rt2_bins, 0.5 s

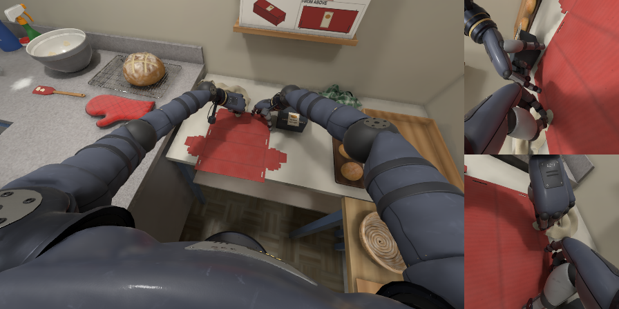R 674 10 17, -4 -6 -100, 62 78 -7, 72, tips 15 -12 123, 15 106 123, 6 43 75, -10 40 66, -22 39 60. L 703 127 17, 46 2 -89, -14 99 -5, 0, tips 15 -44 121, 16 -56 124, 6 -45 62, -10 -43 56, -22 -42 51. Base. Camera 113 14 636, 50 12 -86, 23 -97 0

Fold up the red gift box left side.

0 128 128 128 128 128 128 74 128 128 128 128 128 128 128 128 128 128 128 128 128 128 128 129 128 142 128 128 128 255 127 137 132 126 118 133 128 128 137 128 131 136 129 130 135 128 128 128
